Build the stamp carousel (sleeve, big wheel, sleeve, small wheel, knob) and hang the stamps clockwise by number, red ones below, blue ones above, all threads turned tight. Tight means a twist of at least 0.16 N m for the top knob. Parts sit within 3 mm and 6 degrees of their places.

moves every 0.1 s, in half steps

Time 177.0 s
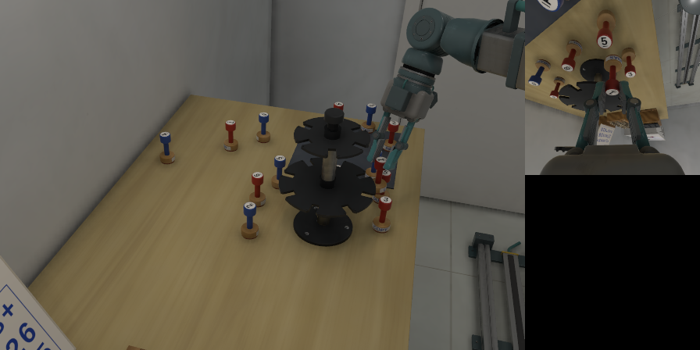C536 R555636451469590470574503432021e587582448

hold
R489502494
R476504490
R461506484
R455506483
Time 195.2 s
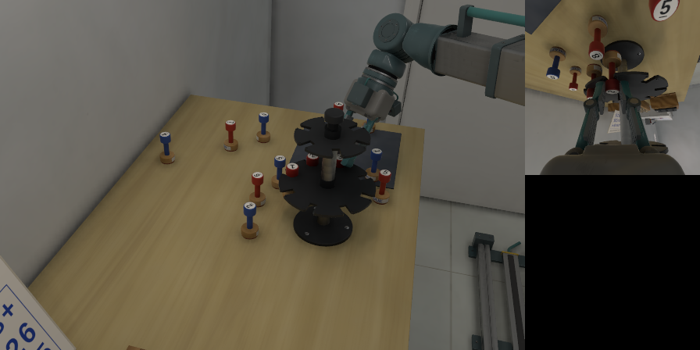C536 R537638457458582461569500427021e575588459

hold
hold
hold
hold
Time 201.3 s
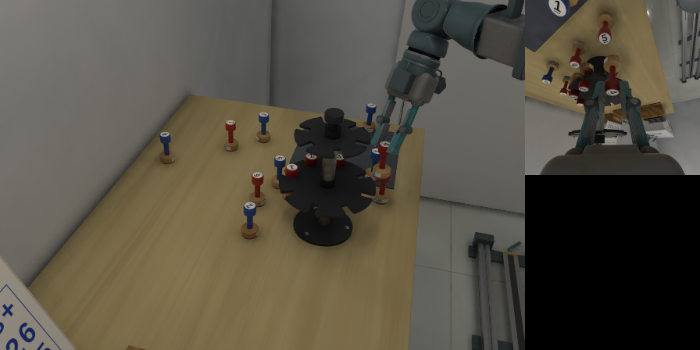C536 R556631453469591471568500427021e587578448

R494542487
R497522494
hold
hold
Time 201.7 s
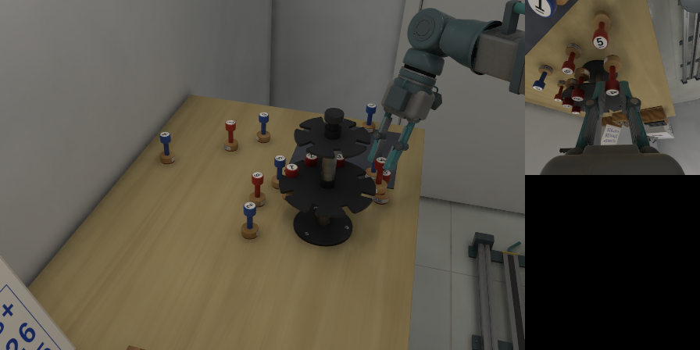C536 R555636451469591471568500427021e586582447

hold
hold
R489502496
R476502490
R461504484
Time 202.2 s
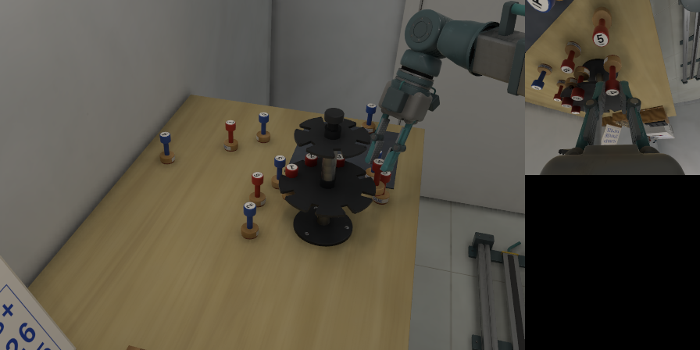C536 R553637450469591471568500427021e585583446

R453506483
R454506491500498500500
R460506502500494500500
R466504516500488500500
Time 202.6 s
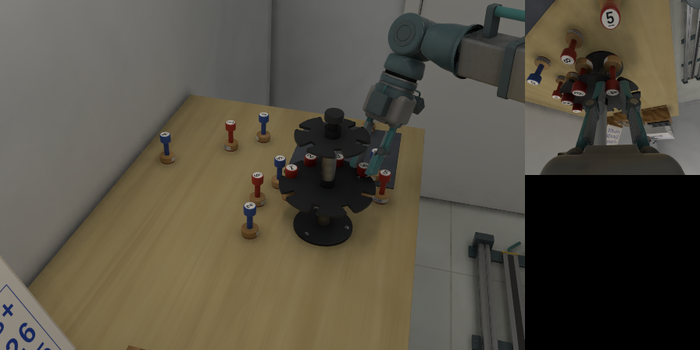C536 R546638449470591470570500428021e579583445

R472502527500484500500
R473502533500482500500
R471502535500482500500
R467502532500482500500
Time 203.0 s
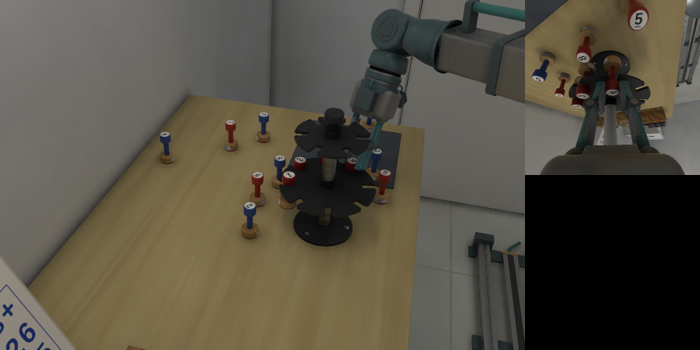C536 R541638454473591468576500435021e573584451

R464502528500482500500
R461504524500480500500
R460504519500480500500
R462502514500482500500
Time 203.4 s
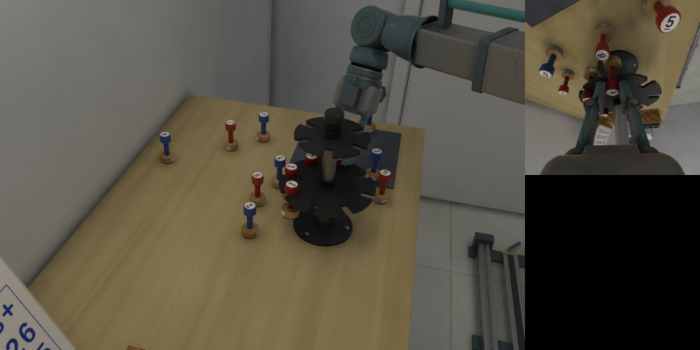C536 R536638457476591465582500443021e565584457

R465500510500486502500
R477500506500490502500
R486500502500494500515
hold
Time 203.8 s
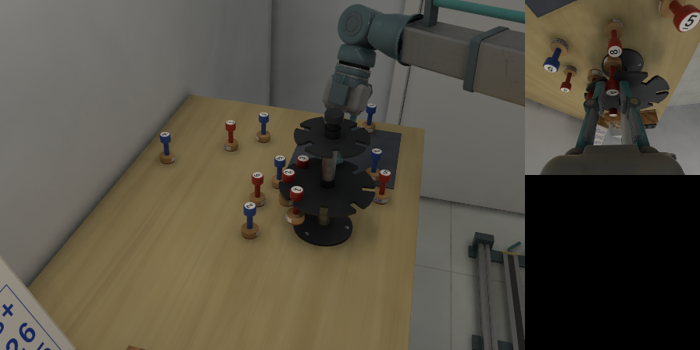C536 R532638458478591464585500448021e560585460

hold
hold
hold
hold
R508498509
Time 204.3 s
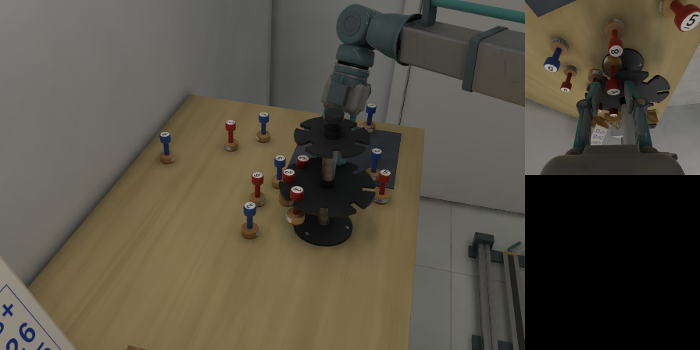C536 R532638458478591464586500448036e560585460

R517496519
R538494534
R562494543
R587500537
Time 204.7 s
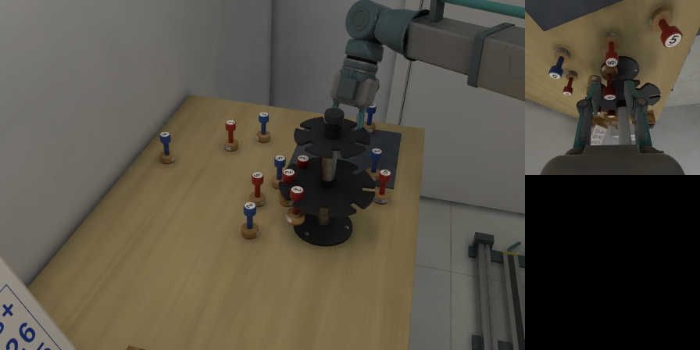C536 R538638463478591464586500448036e564584463

R605506522
R611514500
R605518483
R581518477
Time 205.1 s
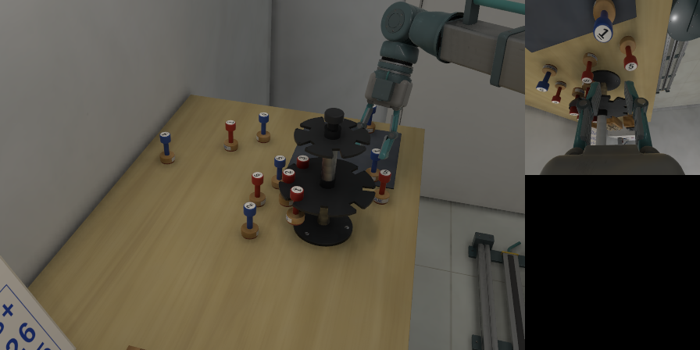C536 R554640464478591464585500448036e578585464

R557514479
R532508487
R517504493
hold
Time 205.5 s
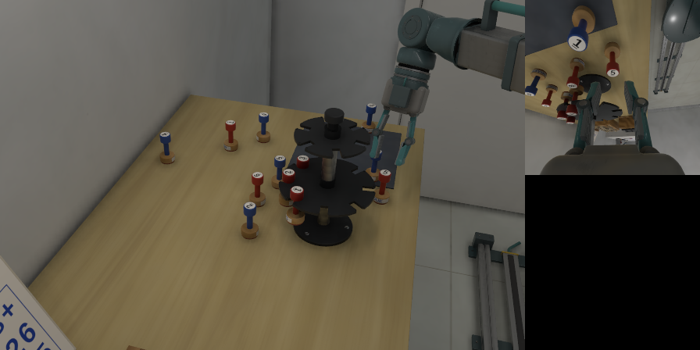C536 R560641462478591464586500448036e585586461

hold
hold
hold
R500518500
R500536500
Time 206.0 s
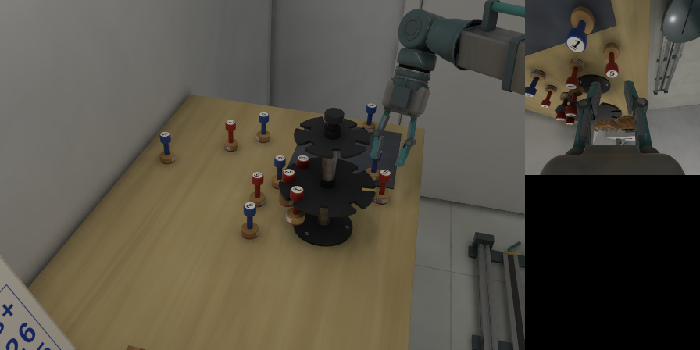C536 R560642462478591464586500448036e585587461

R500550500
R500552500
R500538500
R500526500500500500478
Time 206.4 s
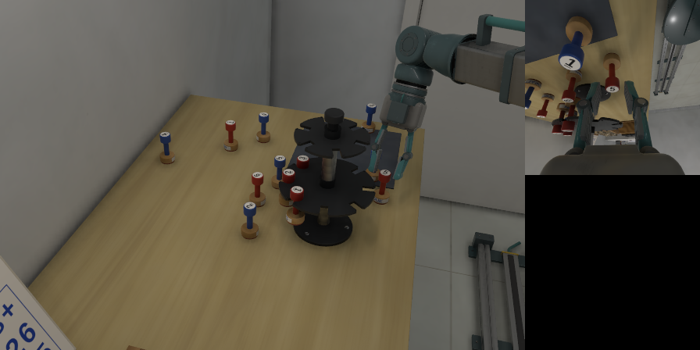C536 R560649462478591464586500448036e585593461

R500514500
hold
hold
R500502500
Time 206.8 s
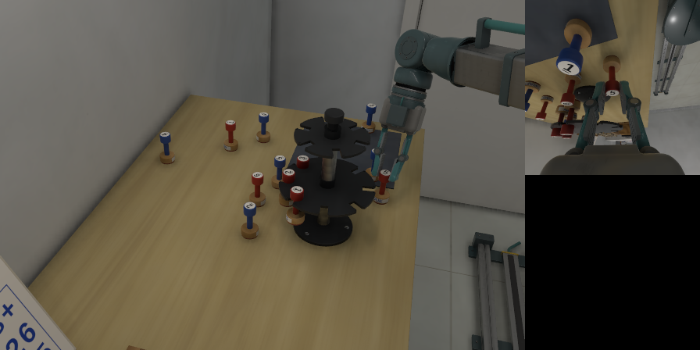C536 R560650462478591464586500448022e585595461

hold
hold
R500502500500500500490
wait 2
R498486498
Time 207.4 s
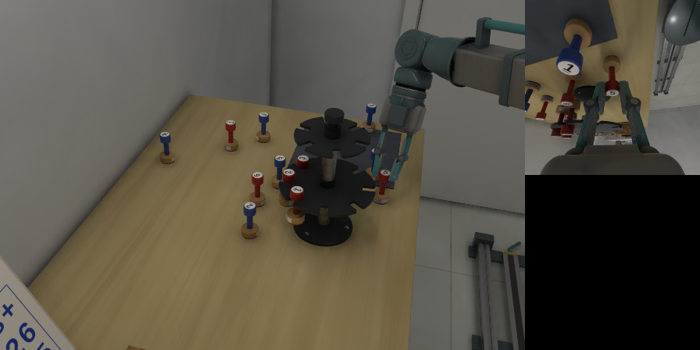C536 R560650462478591463586500448021e585595461

R491468497
R472442488
R454426479
R449430476
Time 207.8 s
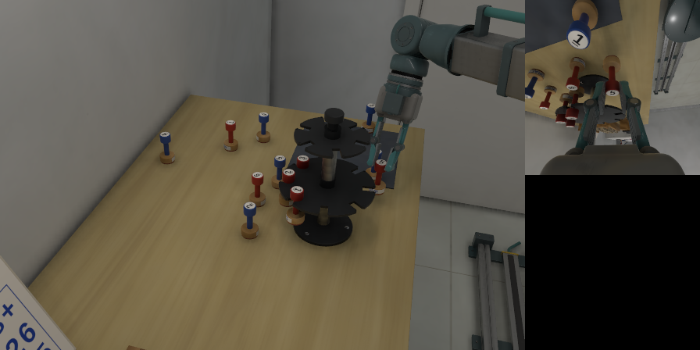C536 R556642460479591464586500448021e582589460

R454444481
R471466486
R485482494
hold
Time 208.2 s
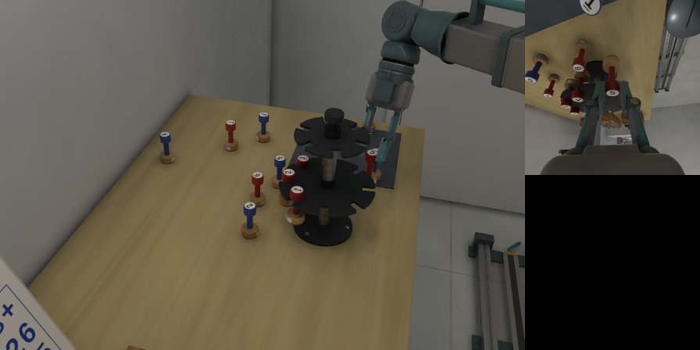C536 R551636458478591464586500448021e577583458

hold
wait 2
R491502491
R481504483
R469506473
